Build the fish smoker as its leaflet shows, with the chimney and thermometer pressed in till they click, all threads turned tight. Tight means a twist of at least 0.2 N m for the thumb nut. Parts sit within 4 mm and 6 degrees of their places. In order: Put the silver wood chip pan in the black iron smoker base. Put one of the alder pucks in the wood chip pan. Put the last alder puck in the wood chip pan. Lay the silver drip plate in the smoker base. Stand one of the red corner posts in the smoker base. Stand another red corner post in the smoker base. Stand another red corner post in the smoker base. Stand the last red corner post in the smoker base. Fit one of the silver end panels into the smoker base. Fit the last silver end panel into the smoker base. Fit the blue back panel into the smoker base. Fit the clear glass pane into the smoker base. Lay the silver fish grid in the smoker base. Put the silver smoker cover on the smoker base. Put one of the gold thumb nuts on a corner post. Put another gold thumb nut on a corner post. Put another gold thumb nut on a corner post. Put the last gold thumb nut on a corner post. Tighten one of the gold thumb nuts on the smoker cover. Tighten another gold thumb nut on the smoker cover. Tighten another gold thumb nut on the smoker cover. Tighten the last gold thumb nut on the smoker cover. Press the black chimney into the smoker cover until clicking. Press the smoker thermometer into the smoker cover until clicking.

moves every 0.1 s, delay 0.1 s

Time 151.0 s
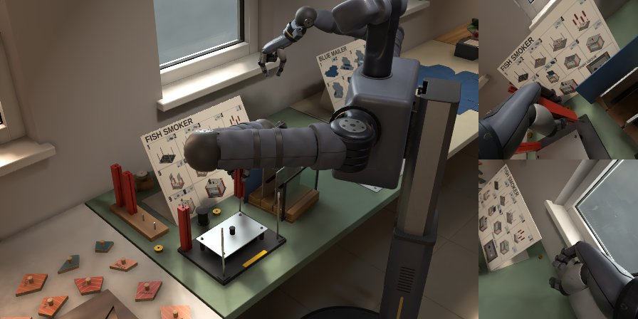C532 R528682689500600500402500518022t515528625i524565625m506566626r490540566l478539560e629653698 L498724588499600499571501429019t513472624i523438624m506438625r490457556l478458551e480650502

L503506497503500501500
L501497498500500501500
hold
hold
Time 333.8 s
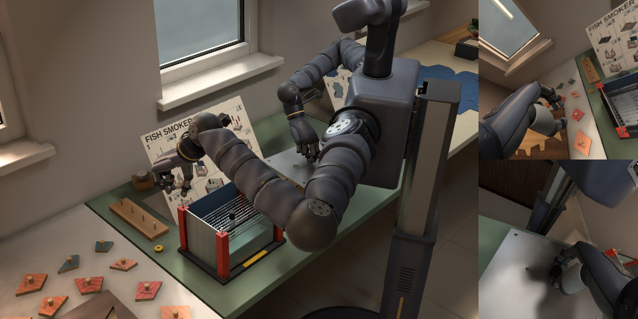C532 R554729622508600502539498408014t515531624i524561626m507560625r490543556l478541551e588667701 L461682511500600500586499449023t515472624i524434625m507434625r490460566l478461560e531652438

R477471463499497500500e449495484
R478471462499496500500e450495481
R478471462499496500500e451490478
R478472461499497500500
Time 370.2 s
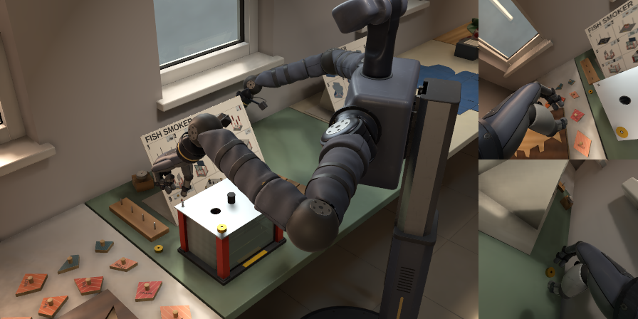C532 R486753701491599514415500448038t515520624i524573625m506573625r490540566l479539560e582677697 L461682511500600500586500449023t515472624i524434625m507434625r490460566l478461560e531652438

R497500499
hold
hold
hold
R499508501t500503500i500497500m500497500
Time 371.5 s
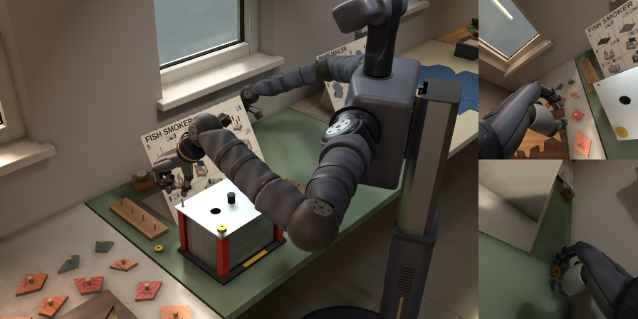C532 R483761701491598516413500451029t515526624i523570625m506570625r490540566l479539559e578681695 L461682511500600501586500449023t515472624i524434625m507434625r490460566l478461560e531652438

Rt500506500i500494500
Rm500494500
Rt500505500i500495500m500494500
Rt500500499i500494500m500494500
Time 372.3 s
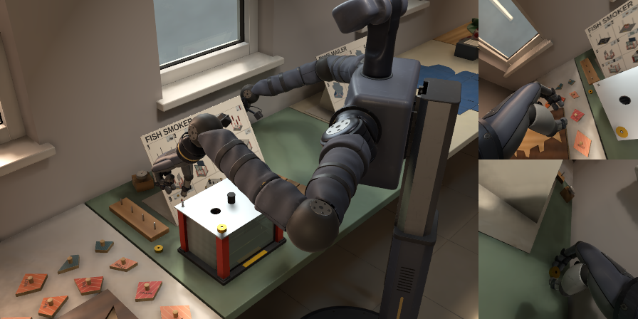C532 R483761701491598516413500451020t515528624i524563625m506563625r490540566l479539559e578681695 L461682511500600501586500449023t515472624i524434625m507434625r490460566l478461560e531652438

Rr500500497l501501497
Rt501512497i499493498m499494498r500500497
Rr500500497l500500498
Rr500500497l500500498
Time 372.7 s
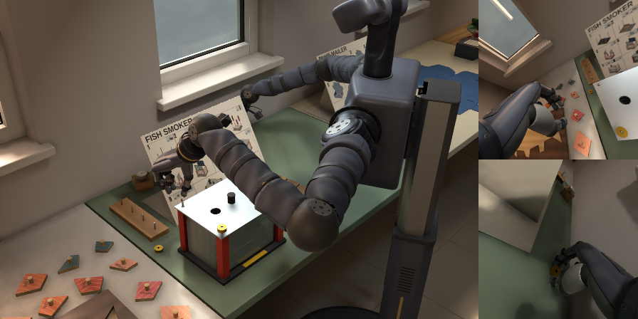C532 R483761701491598516413500451018t515531624i524564625m506563625r490540562l479540556e578681695 L461682511500600501586500449023t515472624i524434625m507434625r490460566l478461560e531652438

R500499500
R500490500m500495498r500501497l500501498
R501480500
R506472499500499500500
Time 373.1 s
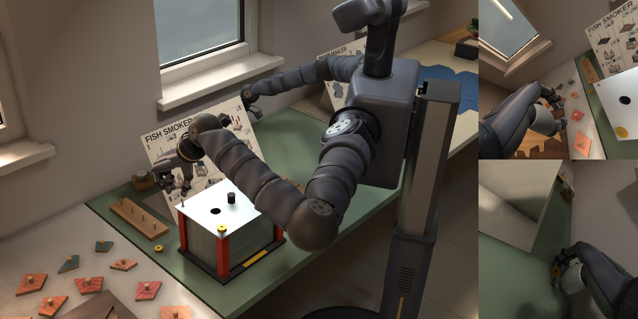C532 R483760701492598516413500451018t515530624i524564625m506562625r490540559l479540554e579680695 L461682511500600501586500449023t515472624i524434625m507434625r490460566l478461560e531652438

R513467497499497500500r499501498l500501498e518480510
R524461494499494501500e528476512
R533458490499492500500
R539456487499491500500r500502499
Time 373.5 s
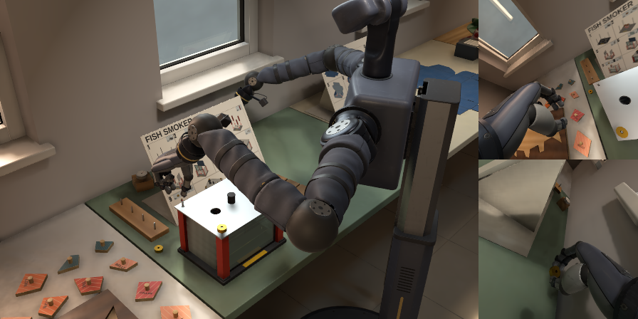C532 R489745700490598515415499447018t515530624i524564625m506562625r490541557l478541552e587672700 L461682511501600501586500449023t515472624i524434625m507434625r490460566l478461560e531652438

R541456485498490500500
R540456483498490500500
R538457480498490500500
R535458476499491500500
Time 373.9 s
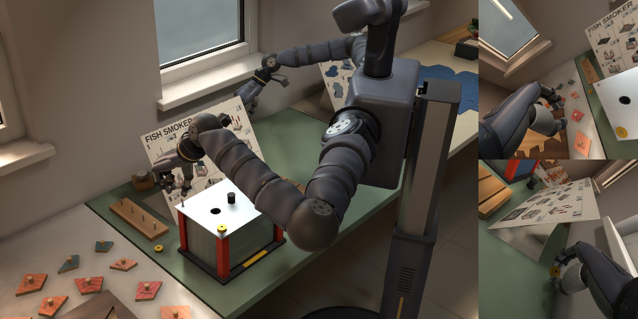C532 R506726693487598512423498436018t515530624i524564625m506562625r490543556l478542551e606663702 L461682511500600501586500449023t515472624i524434625m507434625r490460566l478461560e531652438

R530459473499492499500
R521462469499493499500
R511466465499495499500
R499470458500497499500
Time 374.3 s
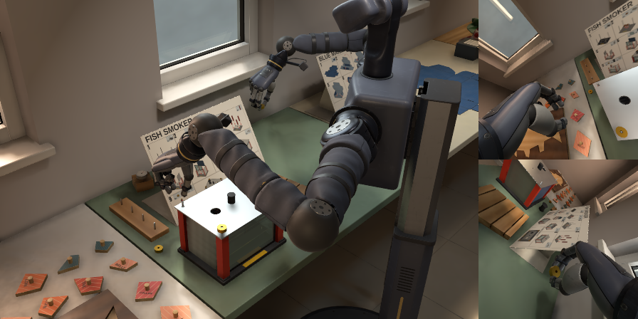C532 R519709682486599510431498427018t515530624i524564625m506562625r490543556l478542551e618658701 L461682511500600501586500449023t515472624i524434625m507434625r490460566l478461560e531652438

R489473453
R481479448500498500500e466500506
R477484445500498500500e454498504
R475489444501497500500
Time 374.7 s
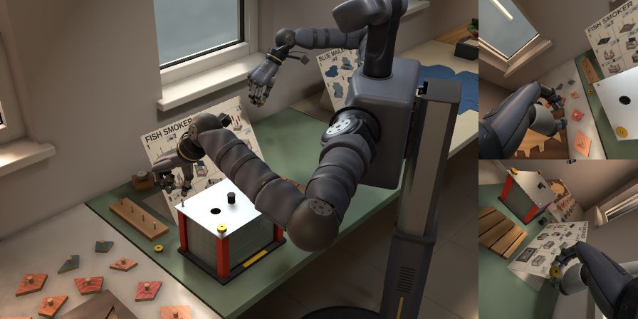C532 R516697662486599510434498425018t515530624i524564625m506562625r490543556l478542551e610657702 L461682511500600500586500449023t515472624i524434625m507434625r490460566l478461560e531652438

R476493443501496500500
R478496441500494500500
R481499440500492500500
R485503440500490500500e446500486
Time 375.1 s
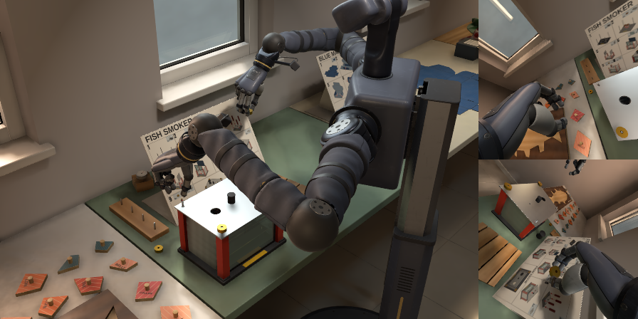C532 R505694637486599510439500421018t515530624i524564625m506562625r490543556l478542551e586658701 L461682511500600500586500449023t515472624i524434625m507434625r490460566l478461560e531652438

R489505440500488501500
R492508440500487501500
R494513441500486500500
R495517446499487500500
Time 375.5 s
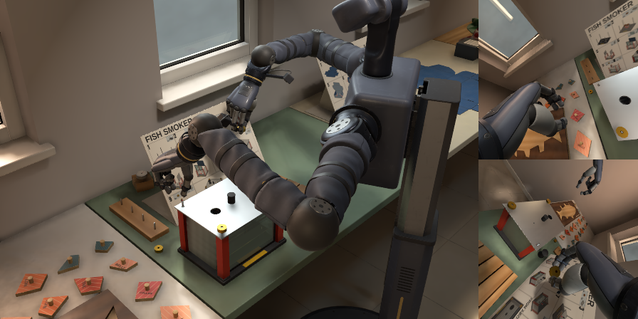C532 R500696610485598508453500412018t515530624i524564625m506562625r490543556l478542551e562659693 L461682511500600500586500449023t515472624i524434625m507434625r490460566l478461560e532651438

R497521454499488500500e466510474
R499524467499491501500
R500524479500494501500
R501521489
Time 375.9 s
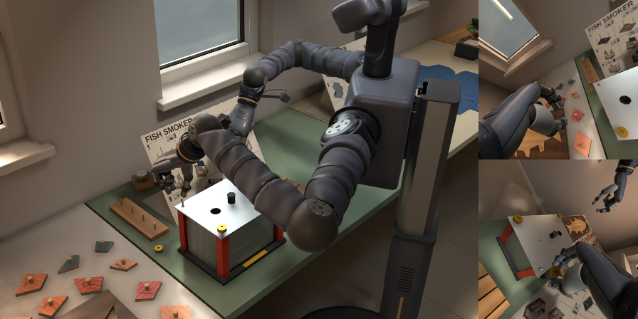C532 R498705590484599505470500405018t515530624i524564625m506562625r490543556l478542551e547663682 L461682511501600501586500449023t515472624i524434625m507434625r490460566l478461560e531652438

R501515496499498500500
R500508500499499500500
hold
R500500500
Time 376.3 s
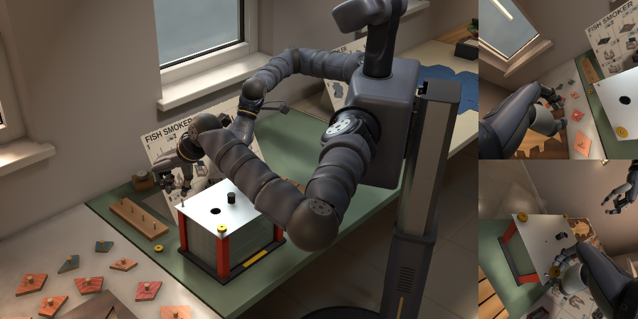C532 R498712587483599504473500404018t515530624i524564625m506562625r490543556l478542551e546667680 L461682511500600501586500449023t515472624i524434625m507434625r490460566l478461560e531652438

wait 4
R500501501
R500503501
R500504501
R500504501
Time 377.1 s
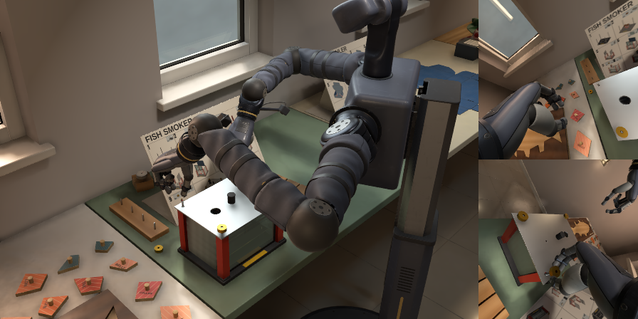C532 R498713587483598504473500404018t515530624i524564625m506562625r490543556l478542551e546668680 L461682511500600501586500449023t515472624i524434625m507434625r490460566l478461560e531652438

R500504500
R501504500
R501505500
R500505500
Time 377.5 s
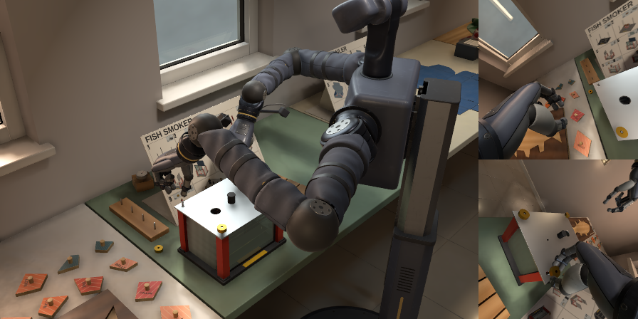C532 R498715587483598504473500404018t515530624i524564625m506562625r490543556l478542551e546669680 L461682511500600501586500449023t515472624i524434625m507434625r490460566l478461560e531652438

R500505500
R500504500
R500504500
R500505500
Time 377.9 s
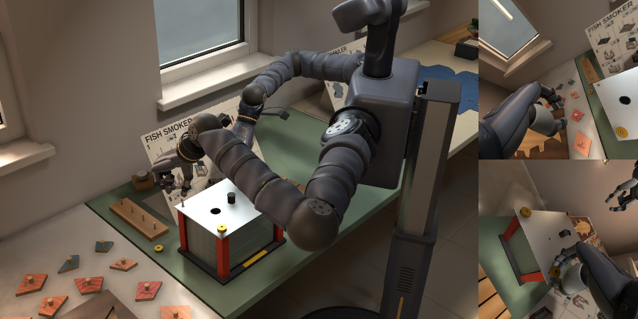C532 R498717587483598504473500404018t515530624i524564625m506562625r490543556l478542551e546670680 L461682511500600501586500449023t515472624i524434625m507434625r490460566l478461560e531652438

R500504500
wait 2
Rt500510498i499495499m500497499
Rt500503500i500498500m500499500
Rt500499500i500501500m500501500
Rt500498500i500502500m500502500
Rt500497500i500504500m500504500
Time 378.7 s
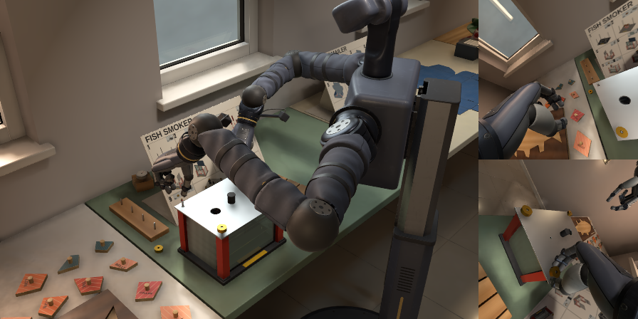C532 R498718587483598504473500404020t515529625i524564626m506562625r490543556l478542551e546671680 L461682511500600501586500449023t515472624i524434625m507434625r490460566l478461560e531652438

Rt500496500i500505500m500505500
Rt500496500m500506500r500498504l500499501
Ri500503500r500499503l501498505
Rr500498507l500499504
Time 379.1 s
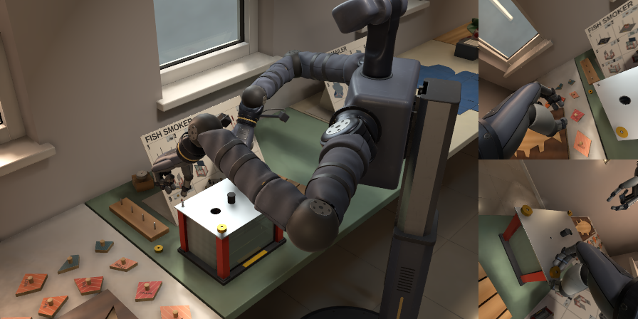C532 R498718587483598504473500404029t515525625i524569625m506568625r490543557l478541551e546671680 L461682511500600501586500449023t515472624i524434625m507434625r490460566l478461560e531652438

Rr500500504l500499503
Rr500500504l500500502
Rr500500502
Rr500500502l500500502
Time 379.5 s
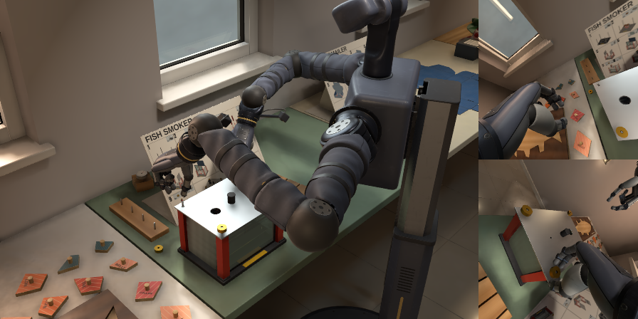C532 R498718587483598504473500404032t514523625i524570625m506570625r490541563l478540556e546671680 L461682511500600501586500449023t515472624i524434625m507434625r490460566l478461560e531652438

Rr500500502
Rr500500502l500500502
R500498500r500499501
R501496500r500499501l501500501
R501493500
R500491500
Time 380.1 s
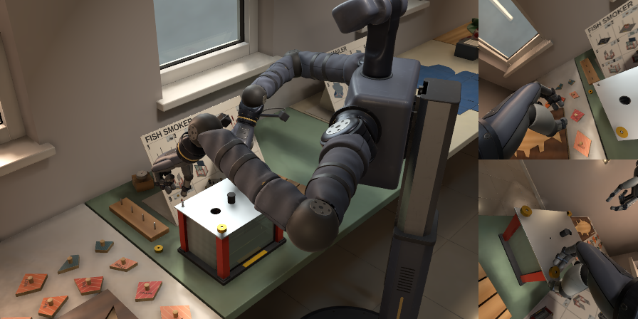C532 R498717587483598504473500404032t514523625i524570625m506570625r490540566l478540559e546671680 L461682511500600501586500449023t515472624i524434625m507434625r490460566l478461560e531652438

R500488500l500499501
R500487500
R500492500
hold
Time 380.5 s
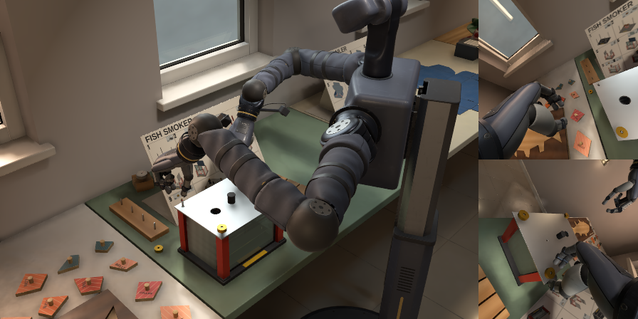C532 R498713587483598504473500404032t514523625i524570625m506570625r490540566l478539560e546668680 L461682511500600501586500449023t515472624i524434625m507434625r490460566l478461560e531652438

hold
R501495503500501500500 L496508507500504500500t500505500i500495500m500495500
R502489507501503500500 L491518514500509501500t500508500i500492500m500492500
R505487518501508500500 L485530521499514500500
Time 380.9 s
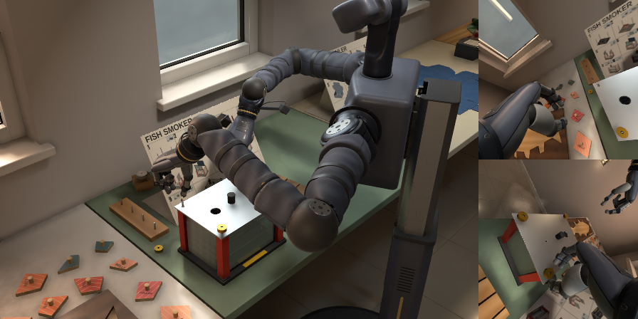C532 R498711588483598504472500404032t515523625i524570625m506570625r490540566l478539560e546668680 L461683512500600501585500447024t515473624i524434625m507433625r490460566l478461560e530652438

R507488529500513500500e522489519 L481539527499519500500
R510489541500518499500e533488526 L479547531500522500500
R513488550500522498500 L480551532501523501500
R515488556500525498500 L482555530500523501500
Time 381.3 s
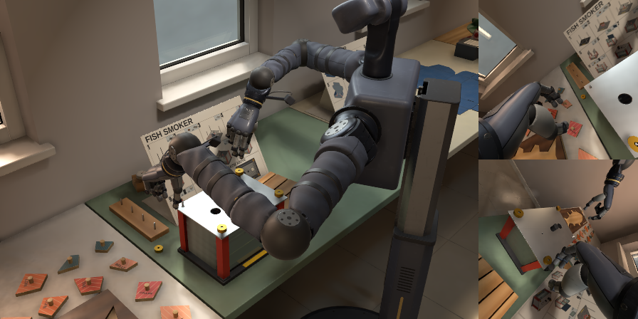C532 R501706600485598508455501411032t515523625i524570625m506570625r490540566l478539560e555663688 L453700523501600500567499426038t515480624i524427625m507427625r490460566l478461560e519663444

R515488558500525498500 L483557527500522501500
R513487558499525498500 L484558527500522500500
R511486558498525497500 L485558527500522500500e478531533
R510484558497525497500 L486554526501521501500
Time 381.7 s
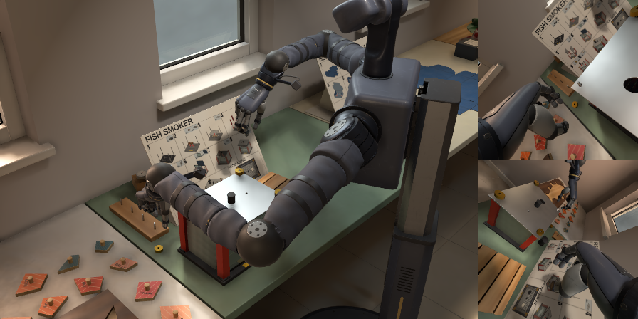C532 R508701625491599511425501434032t515523625i524570625m506570625r490540566l478539560e578660699 L445724535501600500539499408038t515480624i524427625m507426625r490460566l478461560e507678457

R511483558497524498500 L487548524501519501500
R514482558497524498500 L491542521500516501500
R516482557496523499500 L493533517500512501500
R519483556496522499500 L495523512500509501500
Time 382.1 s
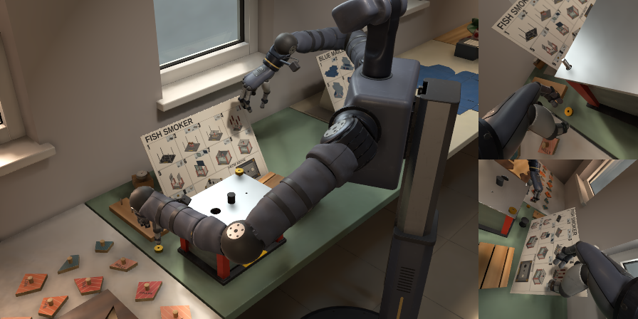C532 R513693650498600508406501465032t515523625i524570625m506570625r490540566l478539560e600656703 L439746546501600500511500401038t515480624i524427625m507426625r490460566l478461560e499690472

R521484554497522499500 L496515508500506501500
R521485550498520500500 L498507504500503501500
R520487545498518500500
R517489537498515500500
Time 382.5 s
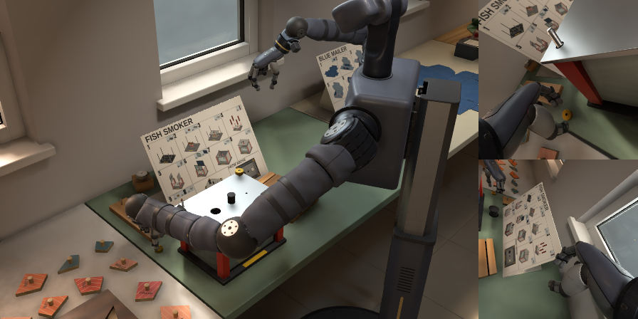C532 R522686674500600503400501497032t515523625i524570625m506570625r490540566l478539560e619655701 L438754550500600500501500400038t515480624i524427625m507426625r490460566l478461560e497694480

R513492529499512500500
R509494522500508500500
R506496514500506500500
R504498507
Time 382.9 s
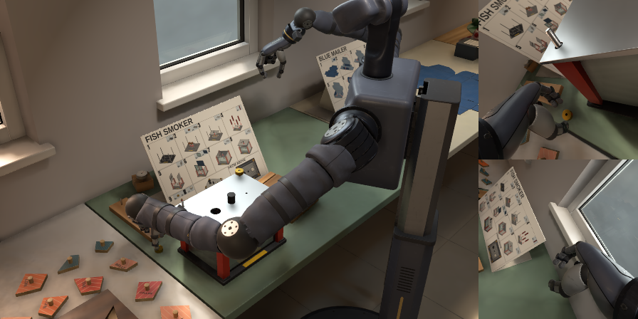C532 R528682687500600500401500516032t515523625i524570625m506570625r490540566l478539560e628654698 L438753550500600500501500400038t515480624i524427625m507426625r490460566l478461560e497694480

L500500500
R500500500
hold
hold
hold
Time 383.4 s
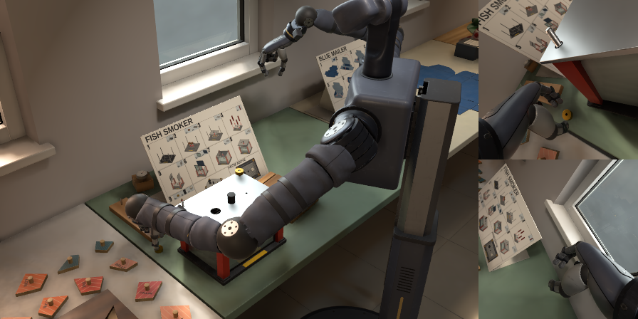C532 R529682689500600500402500519032t515523625i524570625m506570625r490540566l478539560e629654698 L438754550500600500501500400038t515480624i524427625m507426625r490460566l478461560e497694480

L500508501t500498500
L500515502t500493499i500502500m500502500r500500499l500500499
L500518501t500498500i500500501m499500500r500500501l501500500
L500515500500500500500t500494499i500503500m500503500r500500499l501499499
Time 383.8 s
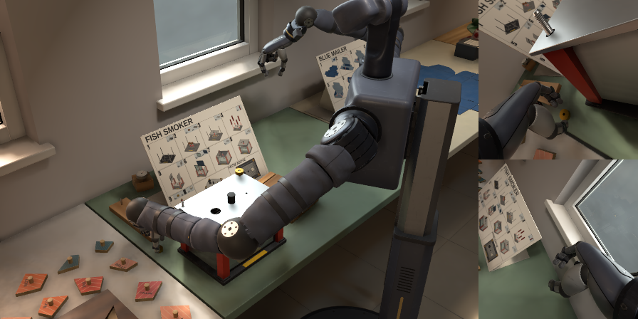C532 R529682689500600500402500519032t515523625i524570625m506570625r490540566l478539560e629654698 L438758551500600500501500400034t515476624i524427625m507427625r490460565l478461559e497695481

L501509500t500501500r500500501l501500500
Lt500497500m500502500r500500499
L500500500t501492499i499505499m500504499r500500498l500500498
Lt501487497i499506499m500506498r500500497
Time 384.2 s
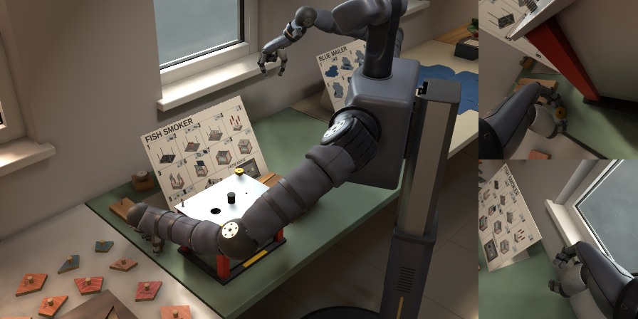C532 R529682689500600500402500519032t515523625i524570625m506570625r490540566l478539560e629654698 L438761551500600500501500400030t515474624i524430625m506430625r490460565l479461559e498697482

Lt499504501i500499501m500500501r500500501l500500501
Lt499506502m500502502
Lt500503501i500499500m500499501
Lt501492499i500505499m500503499r500500499l500500499
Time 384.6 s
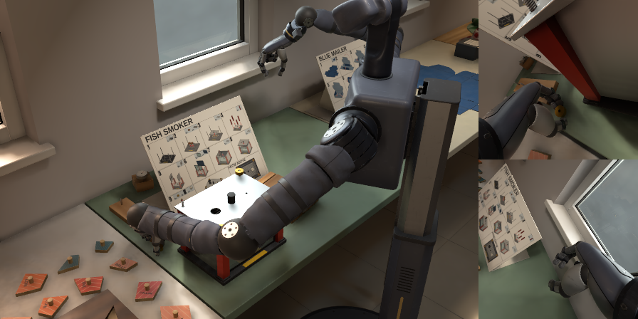C532 R528682689500600500402500519032t515523625i524570625m506570625r490540566l478539560e629654698 L438761551500600500501500400027t515474624i523430626m506433626r490460566l479461559e498697482

Lt501487497i500507499m500504498r500500497l501500497
Lt501489497i500506499m500505498
Li499505499r500500497l501500497
Lt501491498i499506499m500505499r500500497
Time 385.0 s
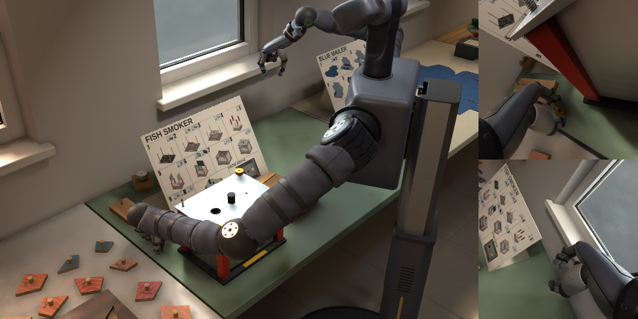C532 R528682689500600500402500519032t515523625i524570625m506570625r490540566l478539560e629654698 L438761551500600500501500400019t516467623i524433625m507434624r490460563l479461557e498697482

Ll500500498
Lr500500497l500500498
Lt501490497i499507498l500500498
hold
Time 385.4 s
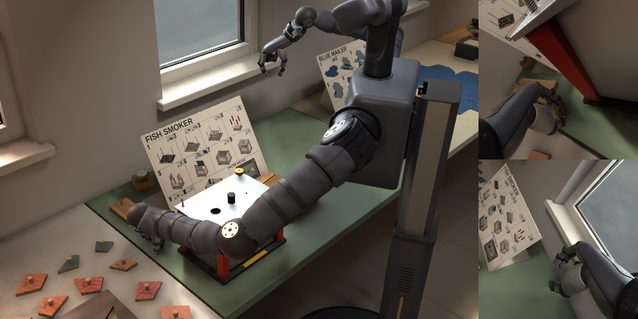C532 R529682689500600500402500519032t515523625i524570625m506570625r490540566l478539560e629654698 L438761551500600500501500400018t516468624i524434625m507435625r490460560l479461554e498697482

L500498499t501489497m499505498r500499498l500499498
L500490499
L500478500
L502466501500501500500r499499499l500499499
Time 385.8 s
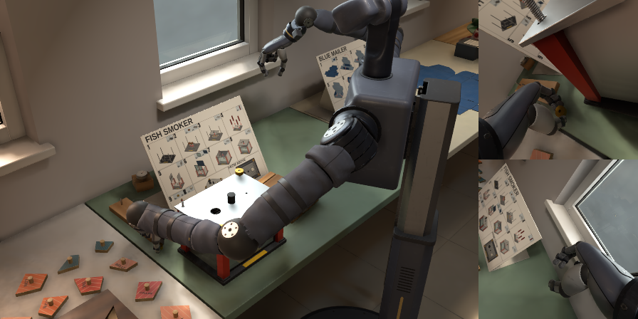C532 R528682689500600500402500519032t515523625i524570625m506570625r490540566l478539560e629654698 L438758550500600500501500400018t516468624i523434625m506436624r491459558l479460552e498696482

L503457501500502499500e496481489
L505448500500503499500e494477488
L507444500500504499500m500504499r500499499l500499499
L509445500500504499500
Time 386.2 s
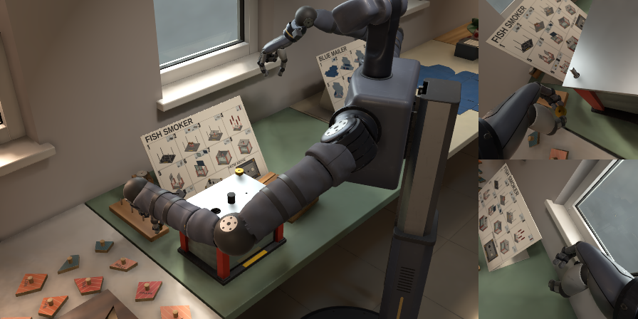C532 R528682689500600500402500519032t515523625i524570625m506570625r490540566l478539560e629654698 L439738551500600500497500400018t516468624i523434625m506436624r490459557l478459551e496689477

L511448500500504499500
L513456499500505499500
L515465498500506500500
L520475496500508500500
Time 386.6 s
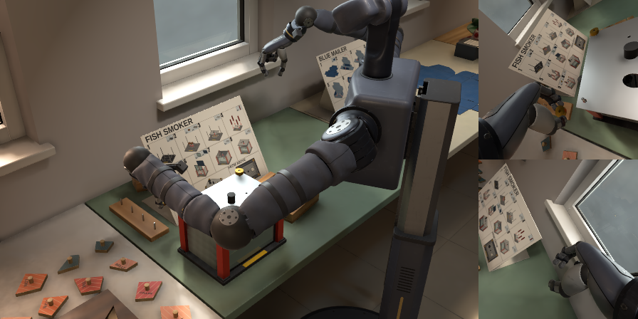C532 R529682689500600500402500519032t515523625i524570625m506570625r490540566l478539560e629654698 L445717550501600500490500400018t516468624i523434625m506436625r490458556l478458551e495681473

L525483495500510500500
L526490495500509500500
L523496496500508500500
L516502497500506500500e505497492
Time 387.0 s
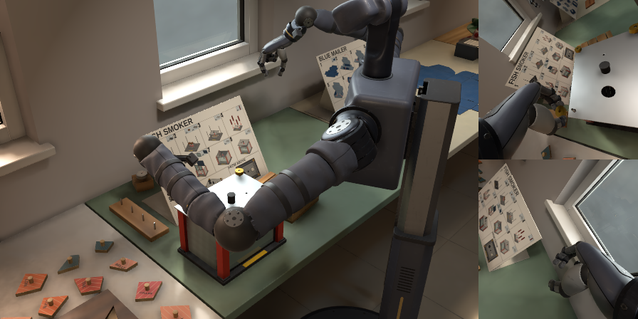C532 R529682689500600500402500519032t515523625i524570625m506570625r490540566l478539560e629654698 L455711549500600500478500403018t516468624i523434625m506436625r490458556l478458551e497679469

L509505499500504499500
L504504499
hold
hold
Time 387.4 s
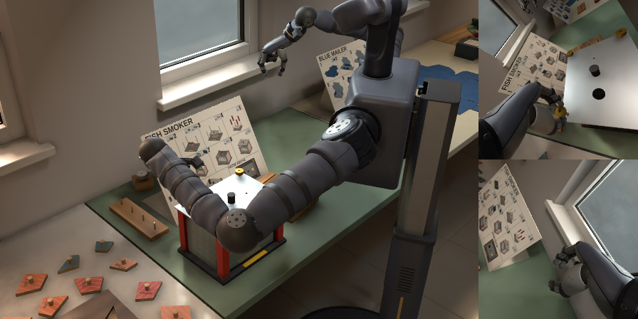C532 R528682689500600500402500519032t515523625i524570625m506570625r490540566l478539560e629654698 L459712548500600500473500404018t516468624i523434625m506436625r490458556l478458551e498678467

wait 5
L500502501
L499504501
L499505501
L500504500
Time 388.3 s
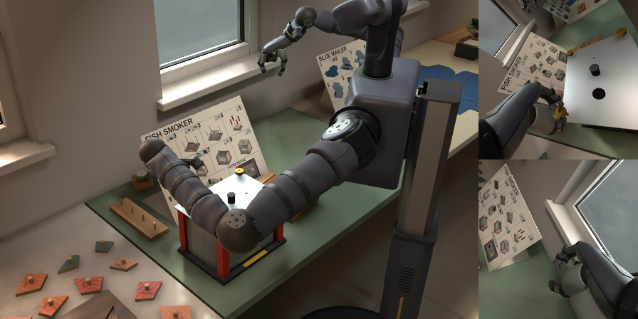C532 R529682689500600500402500519032t515523625i524570625m506570625r490540566l478539560e629654698 L458713548500600500473500404018t516468624i523434625m506436625r490458556l478458551e498679467

L500504500
L500505500
L500505500
L500504500
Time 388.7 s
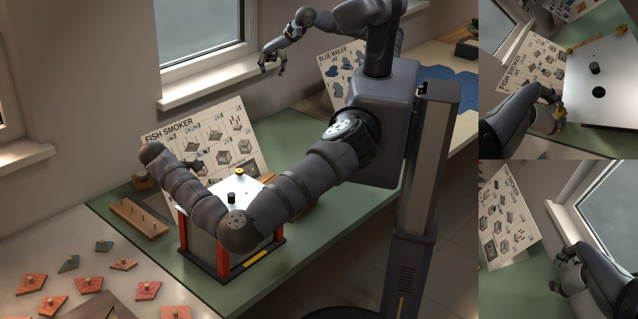C532 R529682689500600500402500519032t515523625i524570625m506570625r490540566l478539560e629654698 L458715548500600500473500404018t516468624i523434625m506436625r490458556l478458551e498679467

L500504500
L501505500
L501505500
L500504500
